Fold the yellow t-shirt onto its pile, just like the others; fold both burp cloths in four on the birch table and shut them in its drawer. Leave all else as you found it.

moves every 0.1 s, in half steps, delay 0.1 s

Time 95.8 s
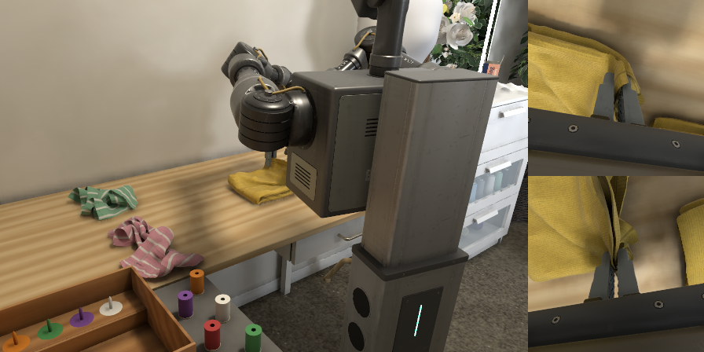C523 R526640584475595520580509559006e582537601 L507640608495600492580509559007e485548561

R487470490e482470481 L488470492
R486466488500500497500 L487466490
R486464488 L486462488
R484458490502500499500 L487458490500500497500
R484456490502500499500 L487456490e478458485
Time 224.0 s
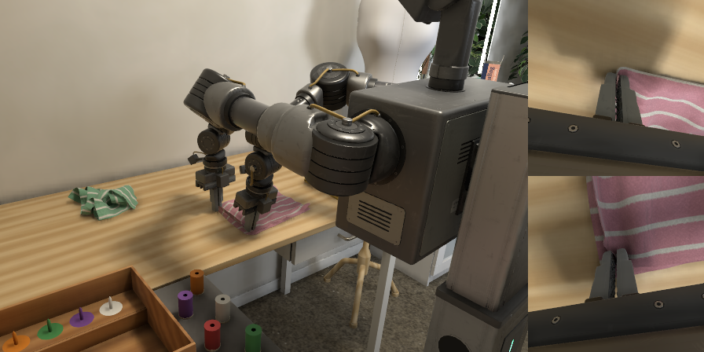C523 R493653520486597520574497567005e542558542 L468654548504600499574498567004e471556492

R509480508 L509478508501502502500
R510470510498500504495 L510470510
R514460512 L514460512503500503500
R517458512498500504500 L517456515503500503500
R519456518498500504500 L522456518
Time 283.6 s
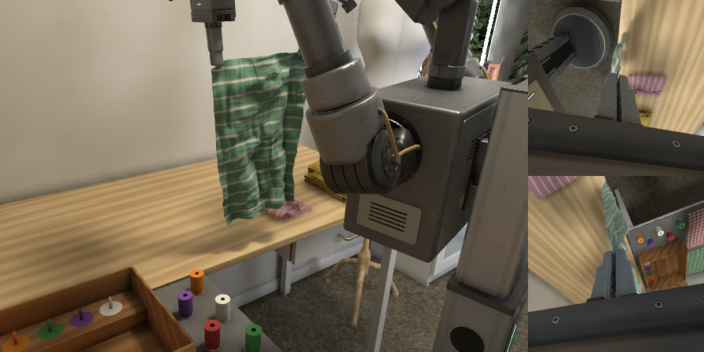C523 R521537512482597483550494413003e589484556 L475537481510599498452506587002e499475423

R510506471497496497500 L513504462496496498500
R509508473496496495500 L512508464496496498500
R509512473495496497500 L512512464496496498500
R508516475497496497500 L512518470496496498500
R509522480497496497500 L512524473496496498500
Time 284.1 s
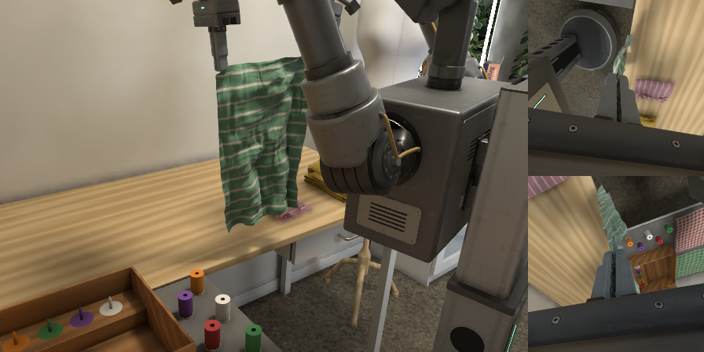C523 R523540505485597480552490415003e587485556 L478540473512599496449510585002e497476415

R508528481497494497500 L510528477496496498500
R506534482495494497500e487516516 L508532478496498498500
R506540485e485518517 L508540481496496498500
R507544489497496497500 L506544485496496498500
R505550491497496497500 L506550488496496498500
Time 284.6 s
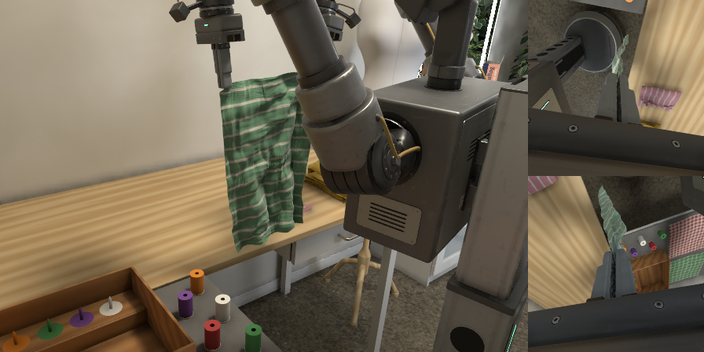C523 R525548501489597477555487418003e583489560 L480548468513599493446513583002e490480409

R502554493497496497500 L504554489496498498500
R501560494496496498500 L502560493496496498500
R502562496496496498500 L501564494496496498500
R503568497497496497500 L500566497496496498500
R501570502497496497500 L500568497
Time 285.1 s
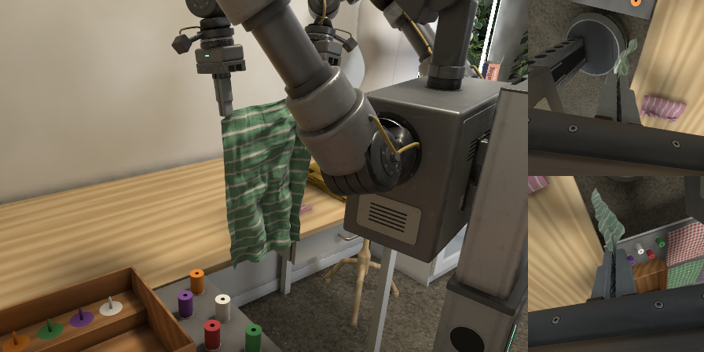C523 R526562500491596474558484420003e576497565 L480562466515598490444517581002e479487408

R500570500497496497500e472536520 L500568500497498500500
R498570501497496497500e474536518 L498570501497498500500
R500570503 L497570503496496498500e454542516
R498570504497498500500 L497570503e455544518
R497566505497498500500 L497566503e463538517
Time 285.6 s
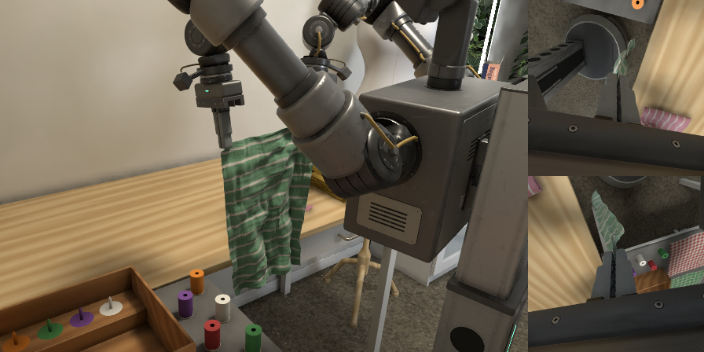C523 R525579500494596473560481422003e570506569 L480579466516598488442519579002e469496411

R497564505 L497564503499498498500e471530518
R498558504499498498500 L498560504
R500554503499498498500 L498554504
R500542503499498498500 L497542503498498501500
R500526503 L498524501
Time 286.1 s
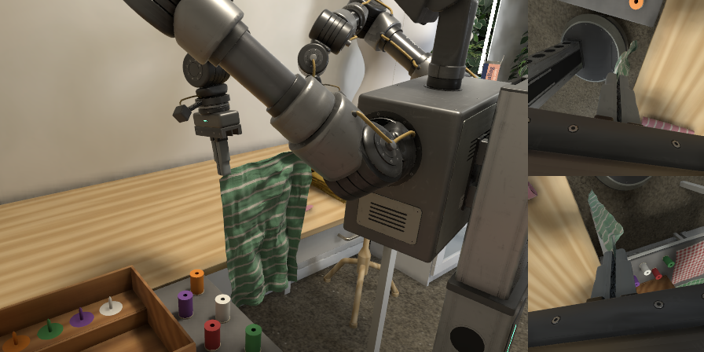C523 R525593502496596471561479423003e564515572 L479593467517598487442521579002e462503416

hold
hold
hold
hold
hold
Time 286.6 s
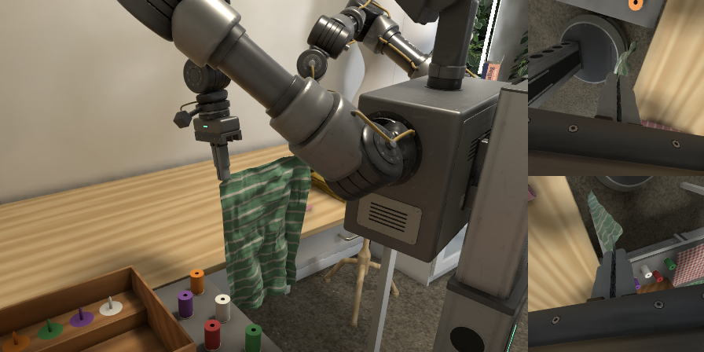C523 R525594502496596471561479423003e564516573 L479594467516598487441521578002e462503416

hold
hold
hold
hold
hold
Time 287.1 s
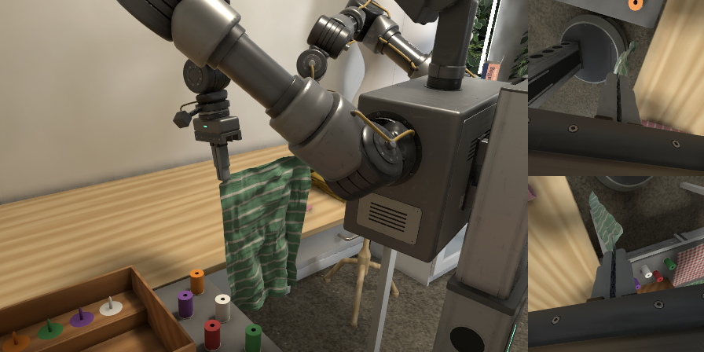C523 R525594502496596471561479423003e564516573 L479594467516598487441521578002e462503416

hold
hold
hold
R498512504501500502500 L497512503501500502500
R493524508504500502500 L493524508504500502500
R490536510505500503500 L492536512505500503500
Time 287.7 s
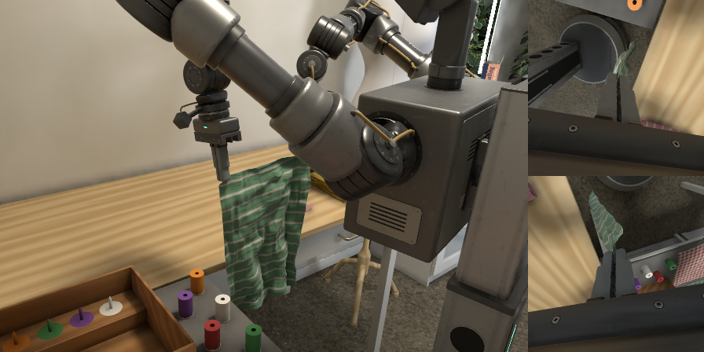C523 R524596502495596472561480423003e563517573 L479596468516598487441519578002e461504417

R489536512505500503500 L490538513505500503500
R490538513505500503500 L489540512504500505500e480530513
R491540515507502505500 L490538513505500506500e475538510
R490542516507502505500 L488540514507500505500
R487542516507502505500 L488542517507500505500
